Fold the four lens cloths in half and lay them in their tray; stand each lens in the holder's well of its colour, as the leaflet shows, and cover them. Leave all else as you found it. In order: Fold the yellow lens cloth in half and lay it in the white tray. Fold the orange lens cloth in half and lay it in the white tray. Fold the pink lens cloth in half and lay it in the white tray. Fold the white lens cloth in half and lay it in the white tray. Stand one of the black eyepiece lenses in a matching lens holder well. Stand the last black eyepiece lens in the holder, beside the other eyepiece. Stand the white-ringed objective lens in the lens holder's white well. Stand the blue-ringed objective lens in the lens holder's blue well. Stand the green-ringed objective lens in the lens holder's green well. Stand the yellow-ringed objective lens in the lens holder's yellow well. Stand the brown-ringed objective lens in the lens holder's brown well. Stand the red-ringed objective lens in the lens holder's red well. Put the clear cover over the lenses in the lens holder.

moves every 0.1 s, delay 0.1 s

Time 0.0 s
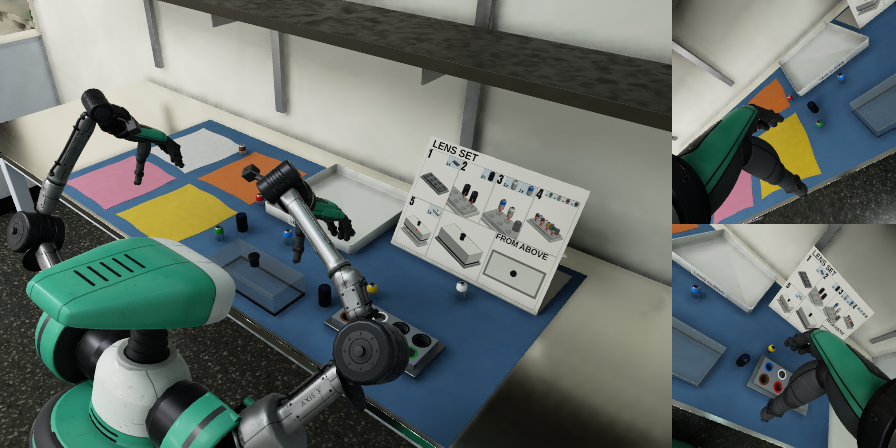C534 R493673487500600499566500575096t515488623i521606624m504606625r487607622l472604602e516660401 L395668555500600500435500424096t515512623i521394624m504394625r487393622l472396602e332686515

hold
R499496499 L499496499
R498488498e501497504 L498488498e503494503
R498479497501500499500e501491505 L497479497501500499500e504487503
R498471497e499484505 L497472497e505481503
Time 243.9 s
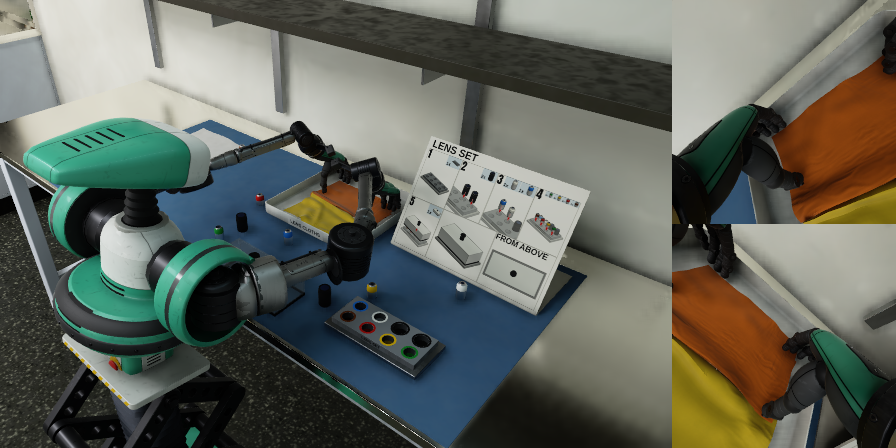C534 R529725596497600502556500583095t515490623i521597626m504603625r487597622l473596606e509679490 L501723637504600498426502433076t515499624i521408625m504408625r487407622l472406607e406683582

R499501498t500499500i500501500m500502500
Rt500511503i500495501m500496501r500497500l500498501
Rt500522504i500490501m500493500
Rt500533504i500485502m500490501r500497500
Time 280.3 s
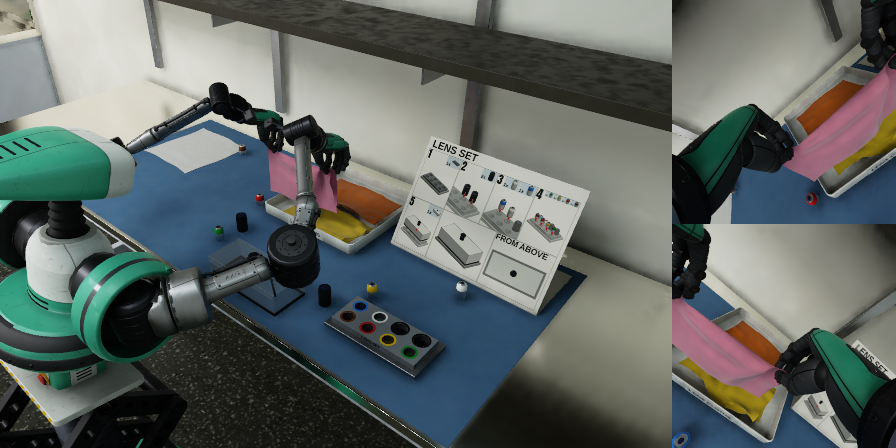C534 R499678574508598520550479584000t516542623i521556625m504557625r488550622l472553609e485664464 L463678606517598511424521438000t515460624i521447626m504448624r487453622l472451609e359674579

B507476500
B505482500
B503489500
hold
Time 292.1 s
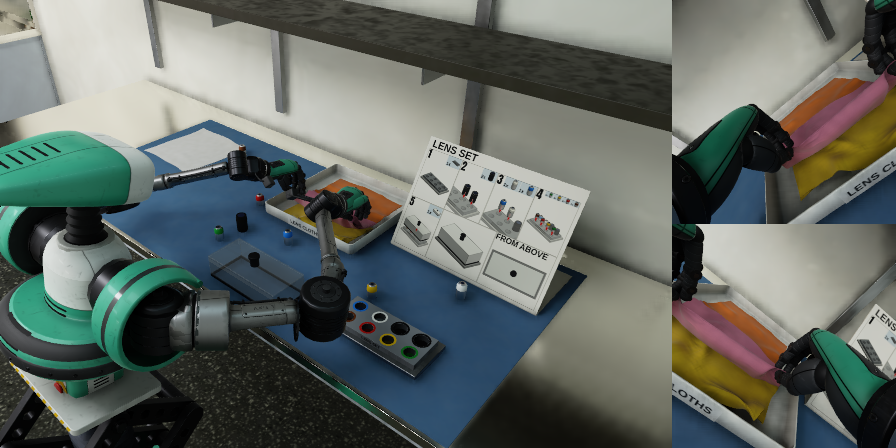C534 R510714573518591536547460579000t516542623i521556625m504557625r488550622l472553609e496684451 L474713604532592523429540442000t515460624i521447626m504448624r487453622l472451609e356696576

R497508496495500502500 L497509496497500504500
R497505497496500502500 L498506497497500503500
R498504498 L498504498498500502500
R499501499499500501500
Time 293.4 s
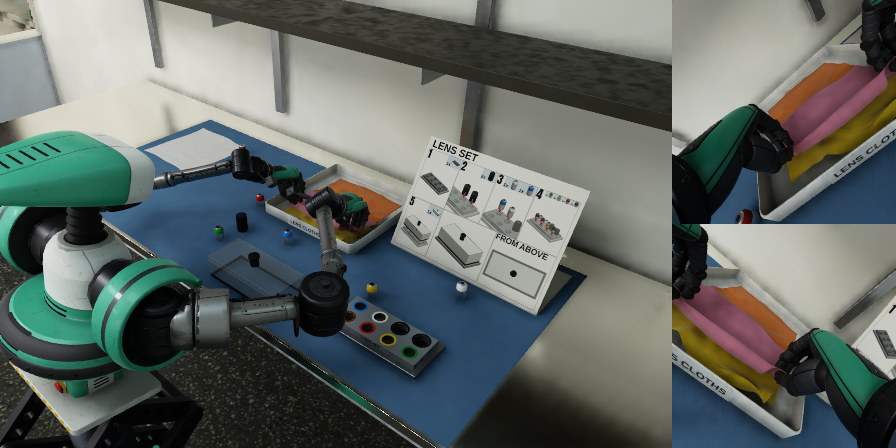C534 R508718571511597523550475583005t515538624i521558625m504558625r488557622l472558609e495682455 L473716602522597514425526439003t515462624i521444626m504443625r488447621l472443609e360693576

R496497497490500506500t500492500i500506500m500506500r500507500l500508500 L497498495492500510500t500508500i500492499m500493500r500491500l500493500
R495497497490500506500t500498500i500502500m500501500r500502500l500504500 L497497495492500509500t500502500i500499500m500499500r500495500l500498500
R496495496491500505500t500493500i500507500m500507500r500507500l500508500 L497495495493500508500t500506500i500494500m500494500r500492500l500493500
R495493495492500504500t500498500i500502500m500503500r500503500l500503500 L496493495495500506500t500502500i500498500m500498500r500496500l500497500
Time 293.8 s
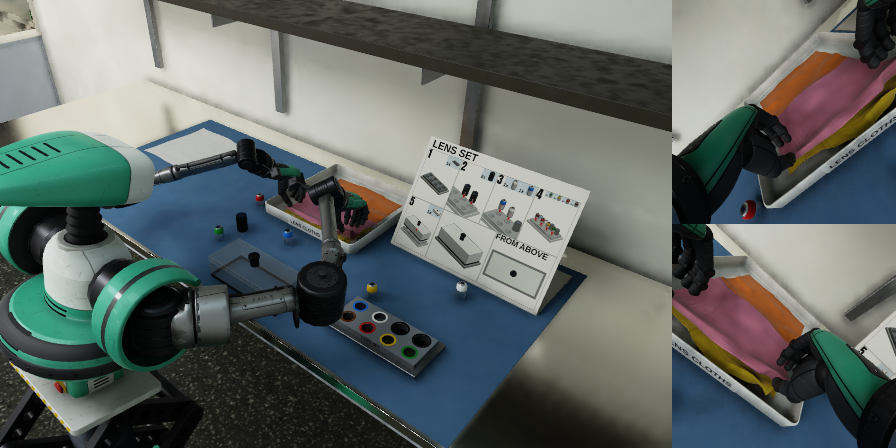C534 R506717569502600508551492585021t515529624i521565625m504565625r488565622l472567609e494679459 L471716600508600503423508437018t515470624i521437625m504437625r488437621l472434609e364690575

R496490495495500503500t500494500i500506500m500506500r500506500l500506500 L496490495497500505500t500507500i500493500m500492500r500492500l500492500
R496487496497500502500t500498500i500502500m500502500r500502500l500502500 L496488496498500503500t500502500i500498500m500498500r500498500l500498500
R498483498499500500500t500494500i500506500m500506500r500506500l500506500 L498483498t500507500i500494500m500494500r500494500l500494500
R499482500501500499500t500497500i500502500m500502500r500502500l500502500 L500481500501500499500t500502500i500498500m500498500r500498500l500498500
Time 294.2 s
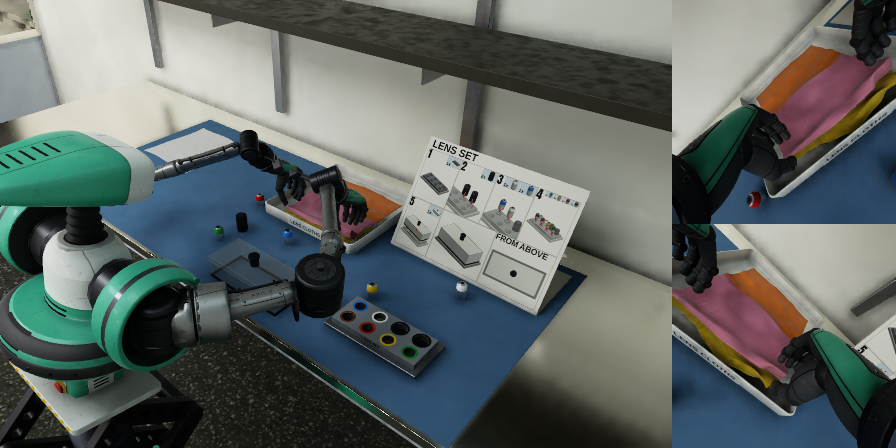C534 R505713567499600503551498586030t515524624i521569625m504569625r488570622l472572609e494676460 L469712598503600499423502437028t515475624i521432625m504431625r488431621l472429609e366687575

R501482502502500499500t500495500i500504500m500504500r500504500l500504500 L502482501501500498500t500506500i500495500m500495500r500495500l500495500
R502485502502500499500 L502485502501500498500
R502491502 L501491502501500499500t500503500i500497500m500497500
hold
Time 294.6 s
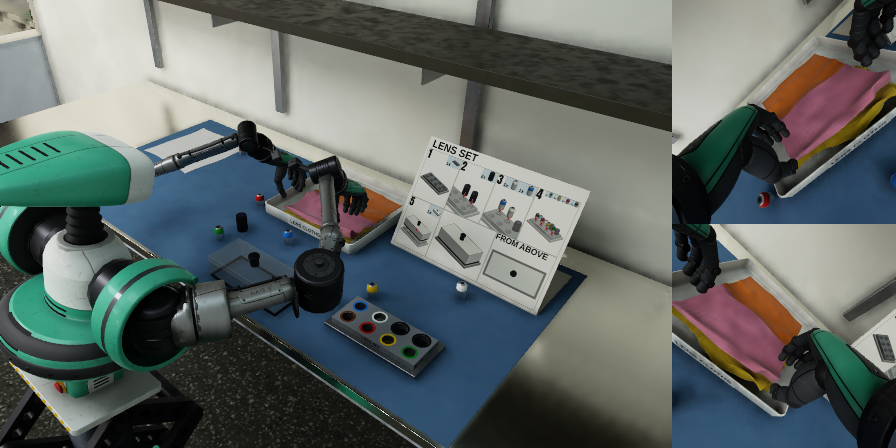C534 R505707568500600505551495586039t515520624i521574625m504574625r488574622l472576609e494674460 L470705599505600501423505437038t515480624i521427625m504426625r487426621l472424609e367685575

hold
hold
R500502501497500502500i500501500m500501500r500501500l500501500
R500505503494500505500t500497500i500503500m500503500r500503500l500503500
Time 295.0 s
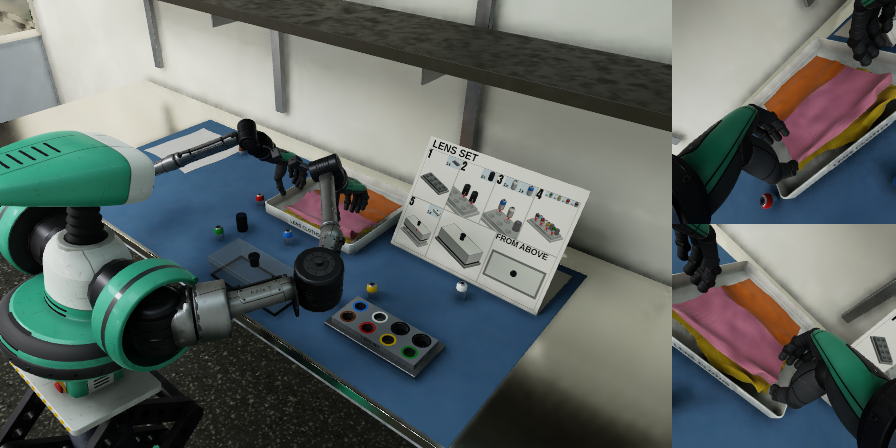C534 R506707568500600504551497586040t515519624i521574625m504574625r488575622l472577609e493674461 L470705599505600501423505437040t515480624i521426625m504426625r487425621l472424609e367685575

R499508506490500507500 L500500500
R499510507489500508500i500502500m500502500r500503500l500502500
R500511506488500509500t501497500i500503500m500503500r500503500l500503500
R501512504488500509500
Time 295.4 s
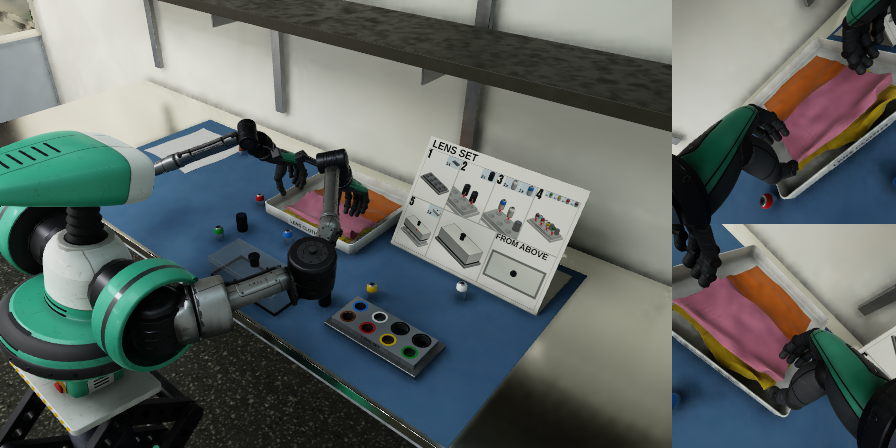C534 R505711570486598487551518584048t515515624i521578625m504578625r487579622l472581609e489673471 L470705599505600501423505437040t515480624i521426625m504426625r487425621l472424609e367685575

R500513502489500509500t500495500i500505500m500505500r500505500l500505500
R500513501490500508500t500498500i500502500m500502500r500502500l500502500
R500512500493500505500t500496500i500503500m500503500r500504500l501503500
R499510499495500503500i500502500
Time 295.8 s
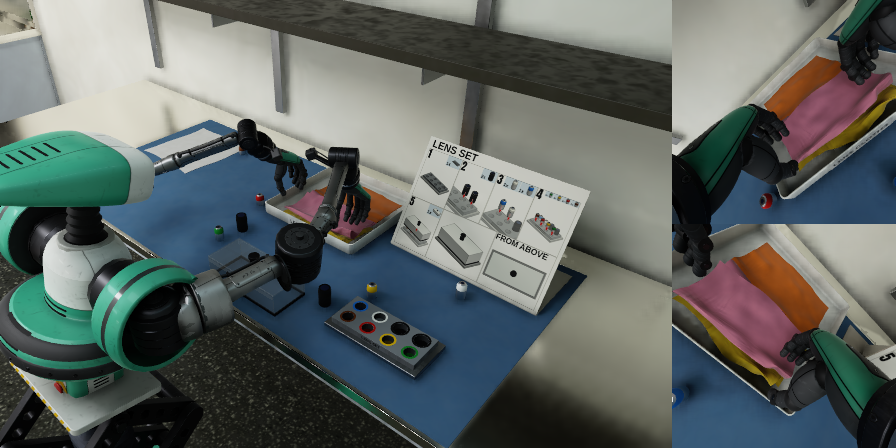C534 R505715570477594476548532582054t515512624i521581625m504582625r487582622l472584609e482673481 L470705599505600501423505437040t515480624i521426625m504426625r487425621l472424609e367685575

R499509498
R498506497
R497503495
R494501493
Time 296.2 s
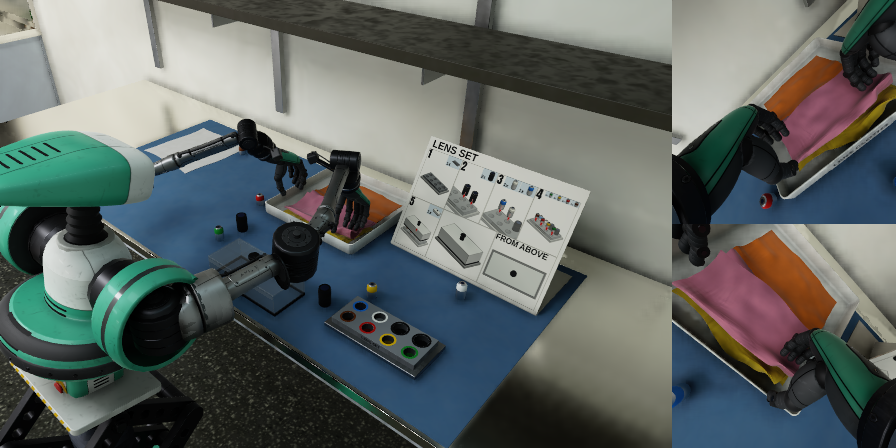C534 R504718569476594474548534581058t515510624i521583625m504583625r487584622l473586609e482674480 L470705599505600501423505437040t515480624i521426625m504426625r487425621l472424609e367685575

R493500491
R492500490
R492500490
R492500491
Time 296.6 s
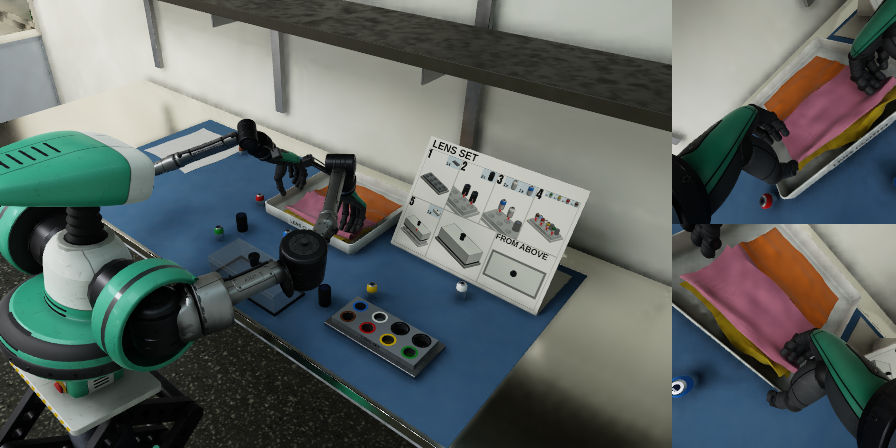C534 R501719565477594474548534581058t515510624i521583625m504583625r487584622l473586609e486675475 L470705599505600501423505437040t515480624i521426625m504426625r487425621l472424609e367685575

R493499492
R494498493
R496496495
R497493497
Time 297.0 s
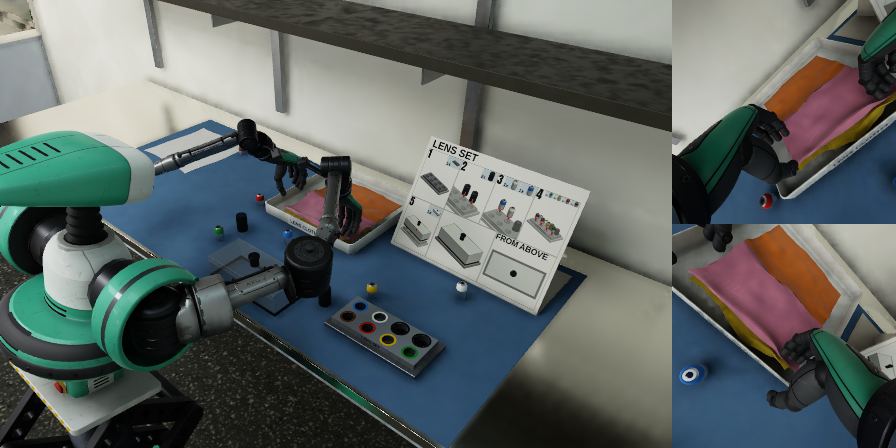C534 R498718563477594474548534581058t515510624i521583625m504583625r487584622l473586609e488675472 L470705599505600501423505437040t515480624i521426625m504426625r487425621l472424609e367685575

hold
hold
hold
R500495500502500498500t500501500i500499500m500499500r500499500l500499500
R500490501504500497500t500503500i500497500m500497500r500497500l500498500
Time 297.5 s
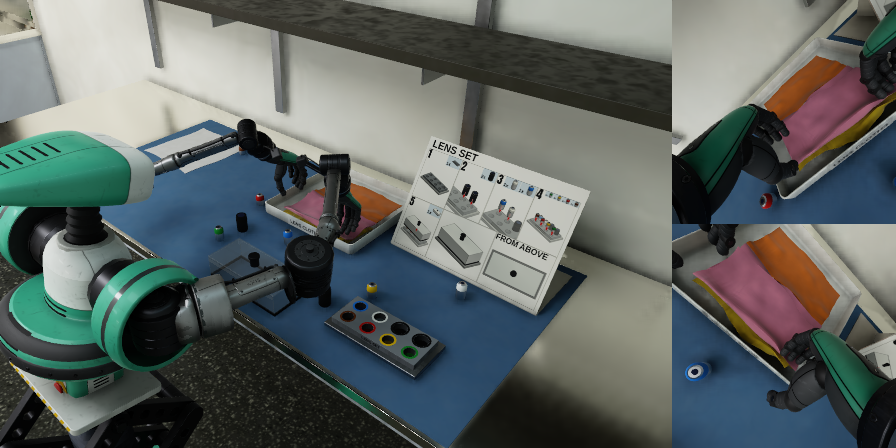C534 R498716562477594475548533581058t515510624i521583625m504583625r487584622l473585609e489675471 L470705599505600501423505437040t515480624i521426625m504426625r487425621l472424609e367685575

R500486501506500495500t500506500m500499500l500498500
R501485502507500495500t500502500m500498500
R503485503508500494500t500503500i500498500r500497500l500497500
R505486504508500493500t500507500i500496500m500497500r500496500l500496500
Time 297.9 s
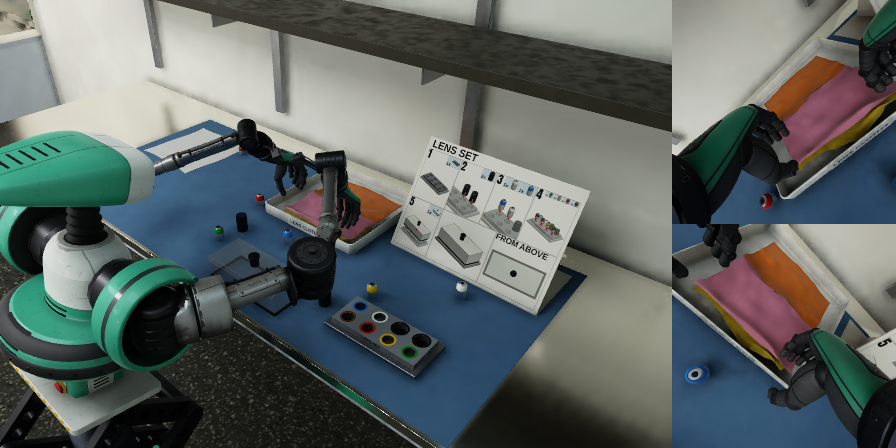C534 R499711563483597482550524583051t515514624i521580625m504581625r487581622l473583609e491673467 L470705599505600501423505437040t515480624i521426625m504426625r487425621l472424609e367685575

R506488504509500493500t500503500m500496500
R507490505509500493500t500504500i500497500m500498500r500496500l500497500
R508492505509500494500t499500500i500498500m500498500l500499500
R509494505508500494500t500502500l500498500
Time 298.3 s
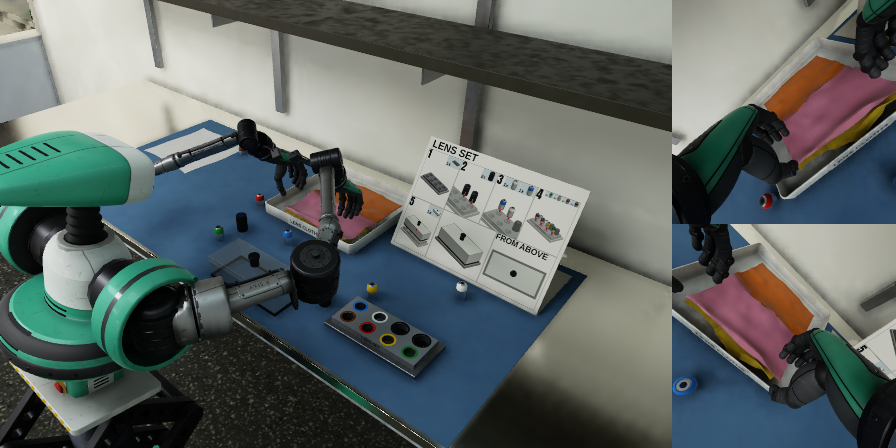C534 R502707566493600494551509585043t515519624i521576625m504577625r487577622l473579609e492673464 L470705599505600501423505437040t515480624i521426625m504426625r487425621l472424609e367685575

R509496504507500495500t500508499i500496500m500497500
R507498504505499496500t500501500i500499500m500499500
R504499502503500498500t500498500m500498500
Rm500499500
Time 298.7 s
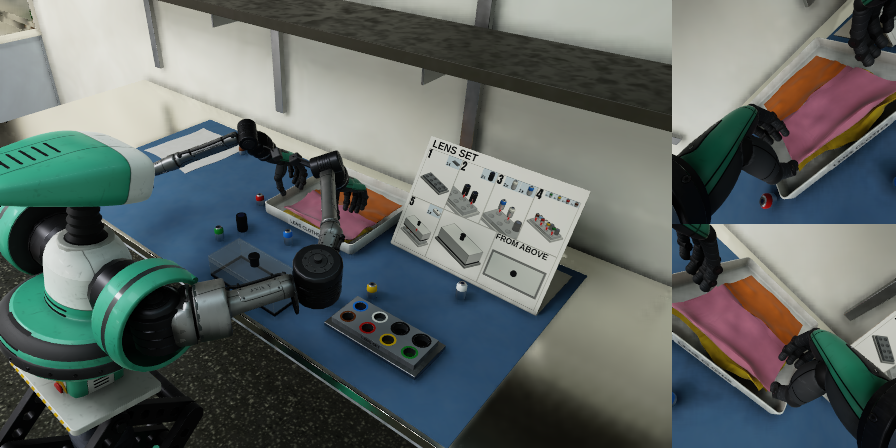C534 R505706568499600503551498586037t515522624i521574625m504575625r488575622l473577609e493674462 L470705599505600501423505437040t515480624i521426625m504426625r487425621l472424609e367685575

hold
hold
B500501500
B501506500
B502513500
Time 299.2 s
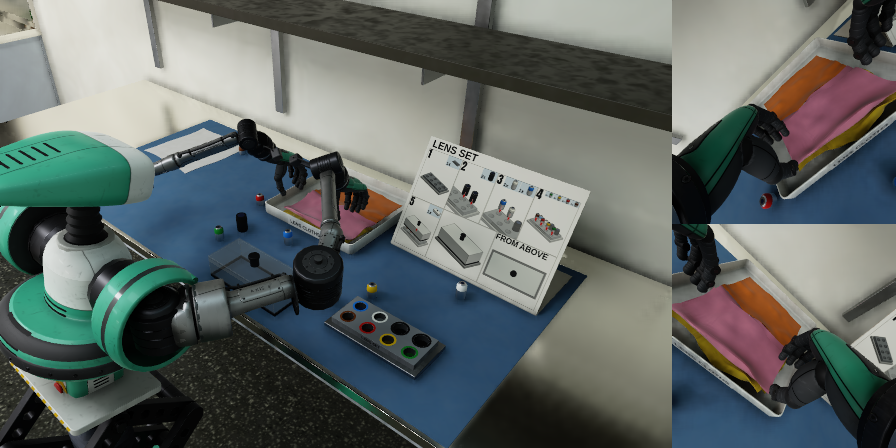C534 R506706568499600504552497586040t515519624i521574625m504574625r488575622l473577609e493674462 L470705599505600501423505437040t515480624i521426625m504426625r487425621l472424609e366685576

B503521500
B504528500
B505535500
B506541500
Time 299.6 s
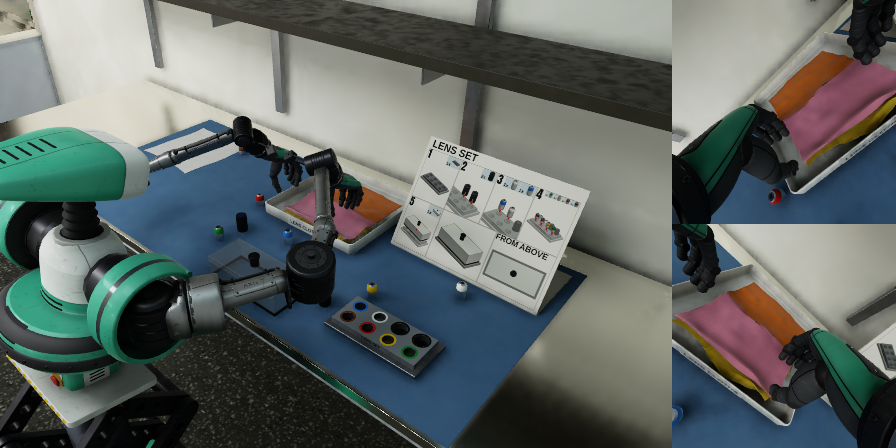C534 R498706577499600504552497586040t515519624i521574625m504574625r488575622l473577609e486674470 L463705608505600501423505437040t515480624i521426625m504426625r487425621l472424609e359685584

B506547500
B507553499
B508559499
B509564500
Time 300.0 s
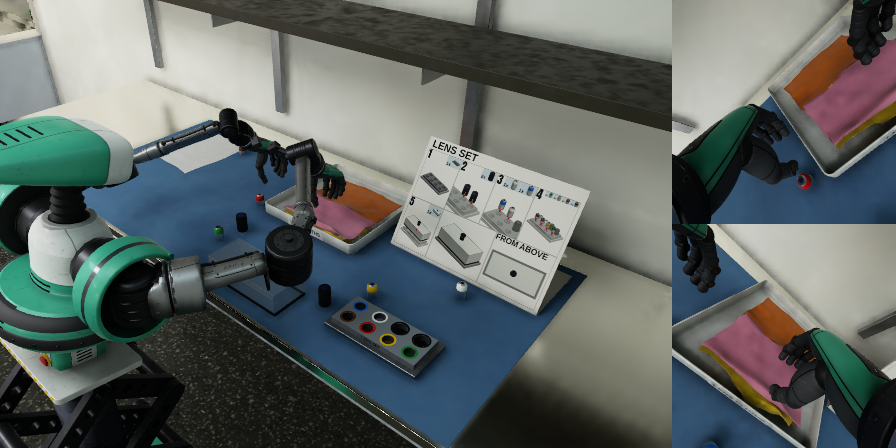C534 R485706592499600504552497586040t515519624i521574625m504574625r488575622l473577609e472674486 L449705623505600502423505437040t515480624i521426625m504426625r487425621l472424609e346685600

B509568500
B510571500
B511574500
B511576500
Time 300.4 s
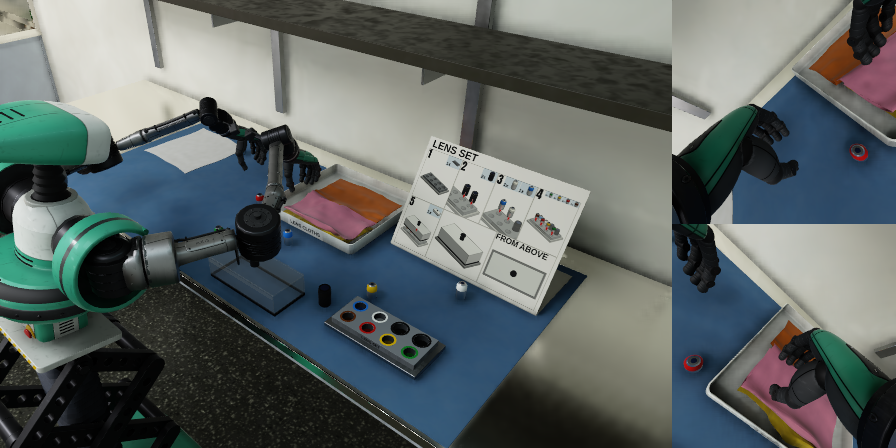C534 R466706614499600504552497586040t515519624i521574625m504574625r488575622l473577609e453674507 L430705645505600501423505437040t515480624i521426625m504426625r487425621l472424609e327685621

R499500501 B510577499
B510578499
B511578500
B511578500
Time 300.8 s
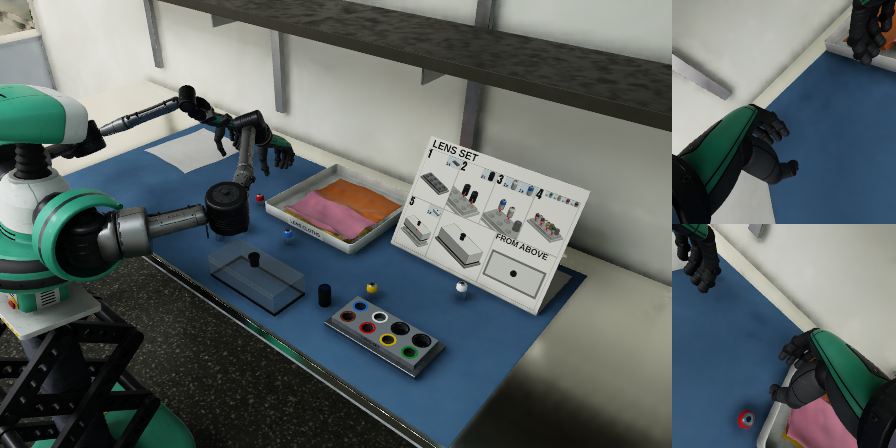C534 R445706637499600504552497586040t515519624i521574625m504574625r488575622l473577609e433674531 L410705668505600501423505437040t515480624i521426625m504426625r487425621l472424609e307685645

B511576500
B510574499
B510570500
B509567500
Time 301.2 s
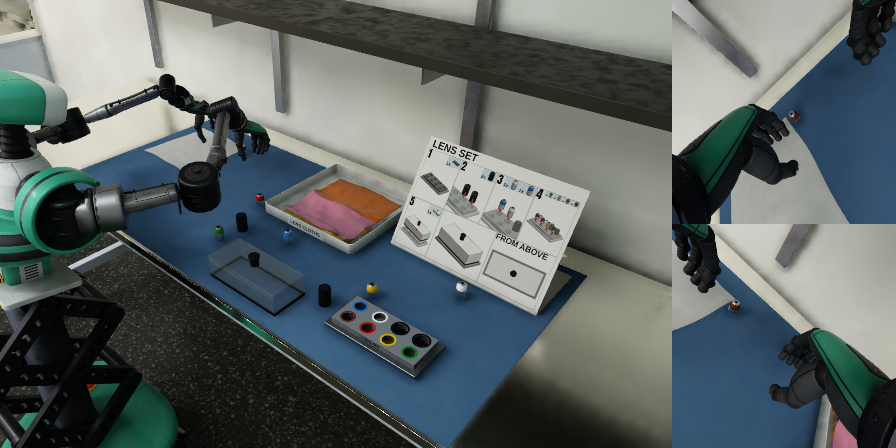C534 R425706660499600503552498585040t515519624i521574625m504574625r488575622l473577609e413674554 L390705692505600501422505437040t515480624i521426625m504426625r487425621l472424609e287685668

B509563500
B508559499
B507553500
B506547500
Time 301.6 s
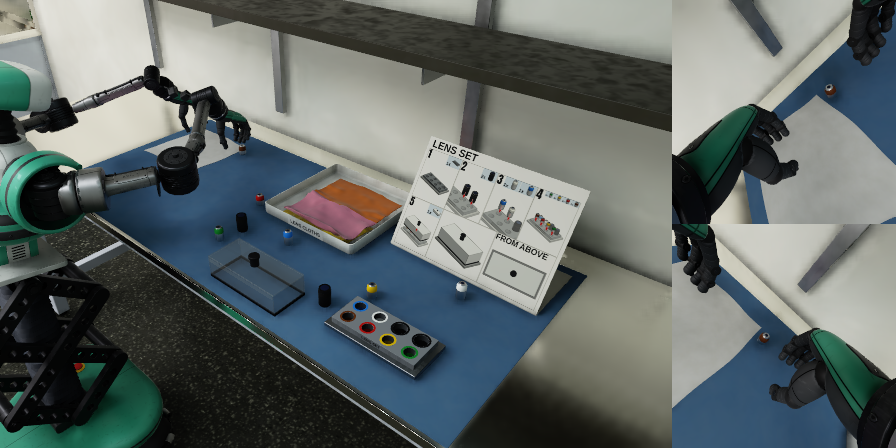C534 R410706679499600503552498585040t515519624i521574625m504574625r488575622l473577609e397674572 L374705710506600501422505437040t515480624i521426625m504426625r487425621l472424609e271685686

B506541500
B505534500
B504527500
B503520500
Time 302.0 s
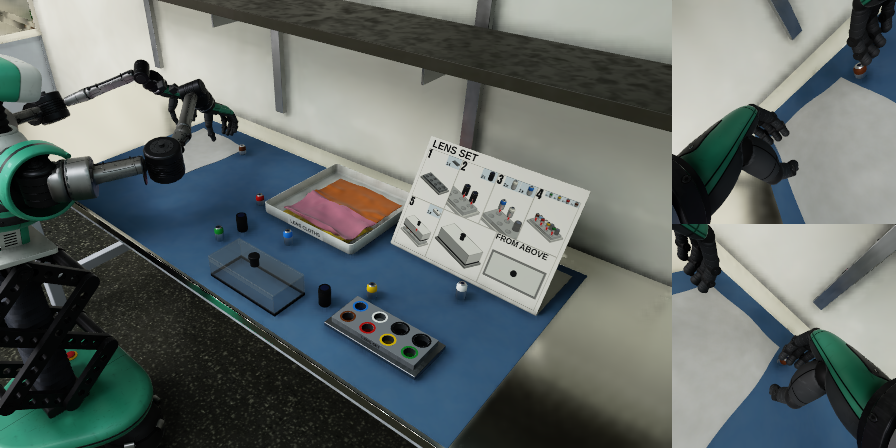C534 R400706690499600503552498585040t515519624i521574625m504574625r488575622l473577609e388674583 L365705721506600501422505437040t515480624i521426625m504426625r487425621l472424609e262685697

B502513500
B500506500
hold
hold
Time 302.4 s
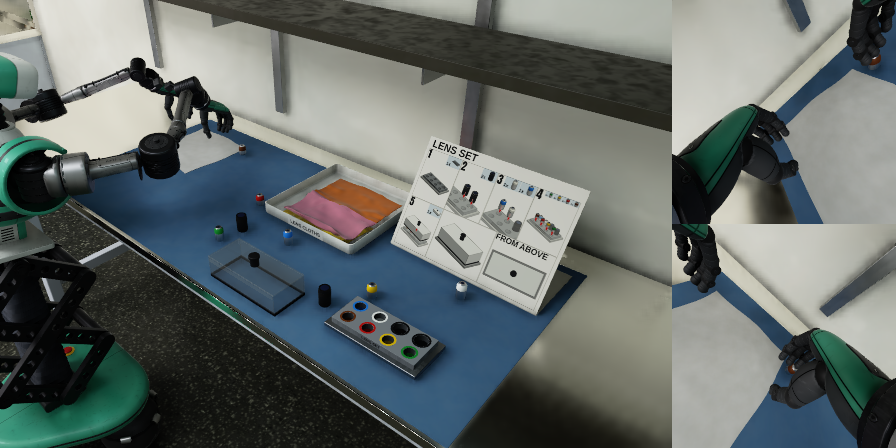C534 R398706692499600503552498585040t515519624i521574625m504574625r488575622l473577609e385674585 L362705723506600501422505437040t515480624i521426625m504426625r487425621l472424609e259685699

hold
hold
hold
hold
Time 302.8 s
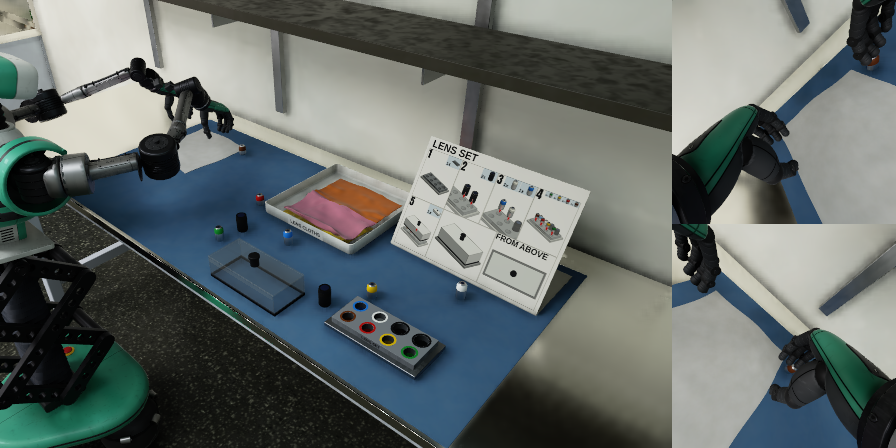C534 R398706692499600503552497585040t515519624i521574625m504574625r488575622l473577609e385674585 L363705723505600501422505437040t515480624i521426625m504426625r487425621l472424609e259685699

hold
R499506499 L499505499
R497512498 L498512499
R496519497 L497519499
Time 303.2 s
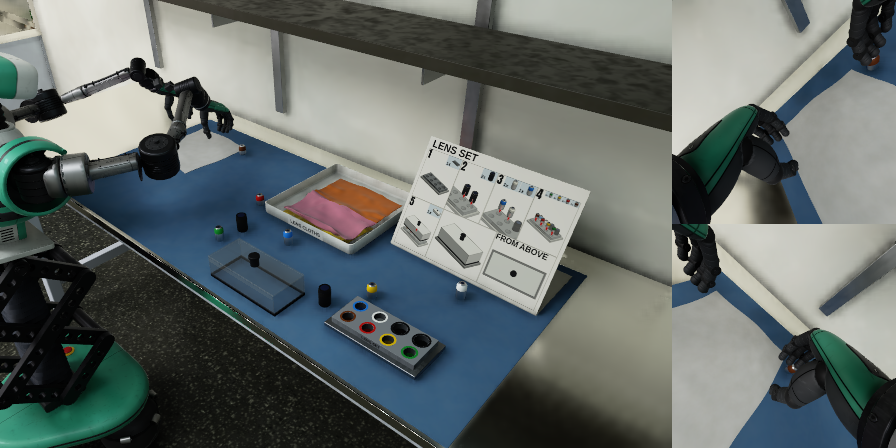C534 R398707692499600504552497585040t515519624i521574625m504574625r488575622l473577609e386675585 L363706723505600501422505437040t515480624i521426625m504426625r487425621l472424609e259686699

R496521496 L496521499501500500500
R496524496 L496522498
R496523497 L496522498
R497522497500499500500 L497520499
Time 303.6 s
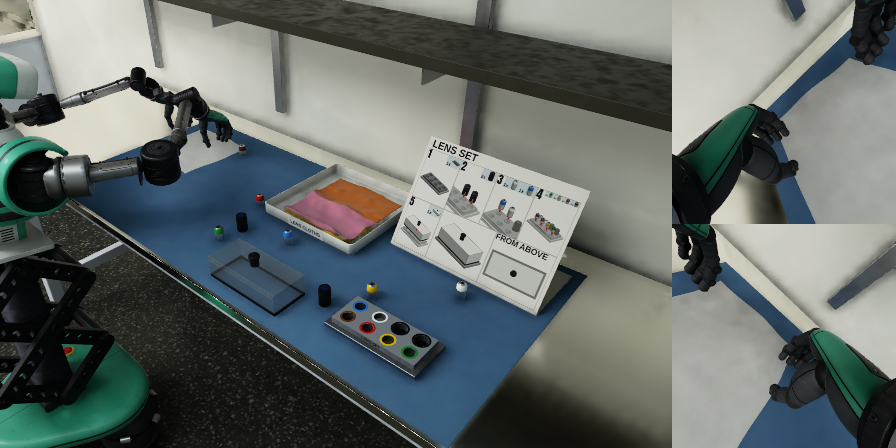C534 R396716690499600504552497585040t515519624i521574625m504574625r488575622l473577609e386678583 L361715722506600502422506437040t515480624i521426625m504426625r487425621l472424609e256691700

R498519498 L497518499
R498515498 L499514499501500500500
R498511499 L499511499
R499508500 L499508500
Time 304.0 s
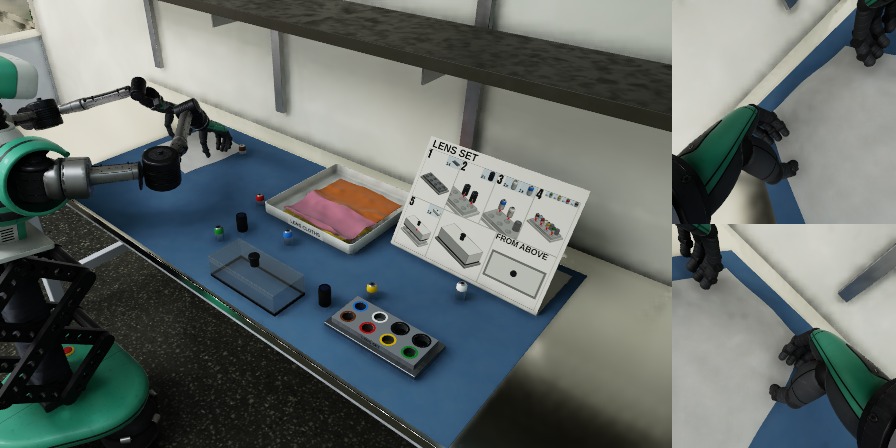C534 R395723690499600504551497586040t515519624i521574625m504574625r488575622l473577609e387681581 L360722722505600503422506437040t515480624i521426625m504426625r487425621l472424609e254694699

R500506500 L499506500
R500504500 L500503500
Rt500502500i500498500m500498500r500497500l500498500 Lt500498500i500502500m500502500r500502500l500502500
R500501500t500504500m500499500 L501501500t501495500r500506500l500506500
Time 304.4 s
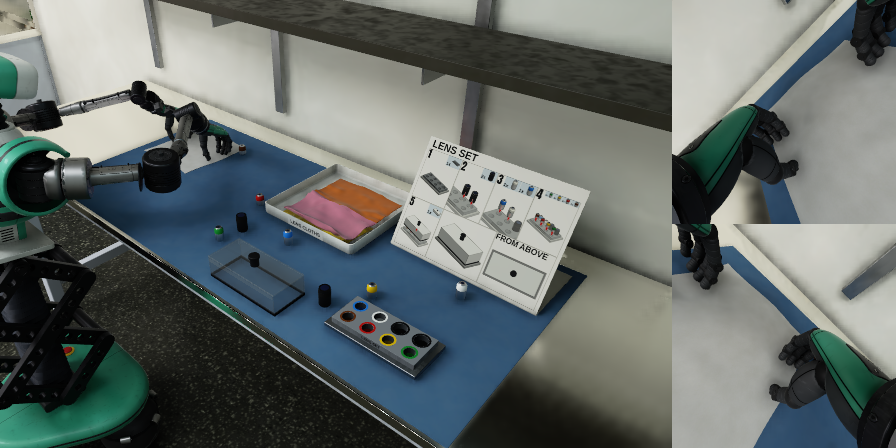C534 R395726690499600504551497586040t515519624i521574625m504574625r488575622l473577609e387682581 L360724722505600503422506437040t515481624i521426625m504426625r487426621l472424609e254694699

R501500501t500502500i500498500m500498500l500499500 L501501501t500497500i500502500m500502500r500502500l500502500
R502500502m500499500r500495500l500495500 L502501502t501496500r500505500l500504500
R502500503t500506499i500497499m500498499r500495500l500494500 Lt501492499i500503500m500502500l500503500
R502500503t500504500i500497500m500497500r500498500l500497500 L502501503t500498500i500501500m500501500r500502500l500502500
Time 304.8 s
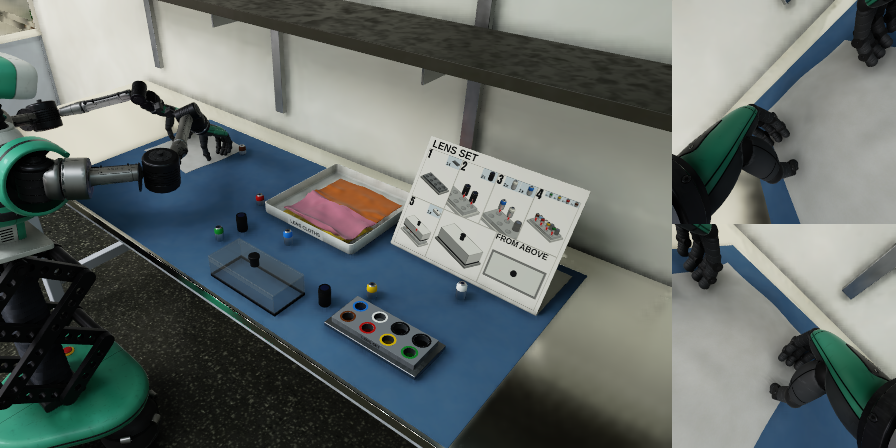C534 R396726690499600504551497586035t515522624i521572625m504572625r488569622l473572609e386682582 L361724722505600503422506437035t515479625i521429625m504428625r488432621l472429609e255694699

R502500502i500499500m500499500r500497500l500497500 L502501502499500500500t501495499i500502499m500502499r500502500l501503500
R502500501t500500501m500499501r500499500l500499500 L502501502t500499500i500502500m500502500r500500501l501501500
R502500502t500504500i500496500m500496500r500497500l500497500 L502501502t500497500i500501500m500501500r500502500l500502500
Rt500505500m500495500 L502501503t501493499i500502500m500501500
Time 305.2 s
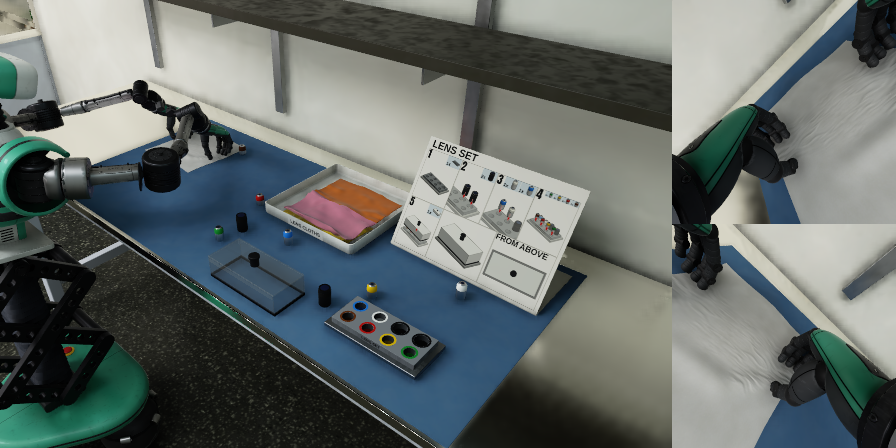C534 R396725691499600504551497586032t515523625i521570625m504570625r488567622l473570609e386682583 L361724723505600502422505437033t515478624i521431625m504430625r488433622l473431609e256694699

R502501502i500496500 Lt500494500i500503500m500504500l500501500
Rt500504499i500499500m500499500r500496500l500496500 L501501502t500494500i500504500
Rt500509498i500497499m500498499r500496500l500496500 Lt500495499i500501500m500501500r500502500l500502500
Rt500503499i500499500m500499500r500498500l500498500 Lt500497499i500501500m500501500r500501500l500500499
